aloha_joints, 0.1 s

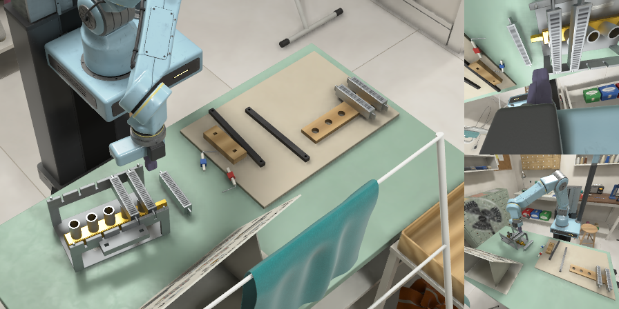R joints -3 37 -45 90 6 77 -60, 544 -228 155, -1 0 -100, -17 -98 0, 0. Torso joints 517. Camera 1407 -803 1369, -48 45 -75, 66 75 3
[-0.057, 0.647, -0.784, 1.577, 0.112, 1.336, -1.043, 0.00, 0.517]

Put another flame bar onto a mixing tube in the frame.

[-0.063, 0.650, -0.791, 1.578, 0.116, 1.336, -1.022, 0.00, 0.517]
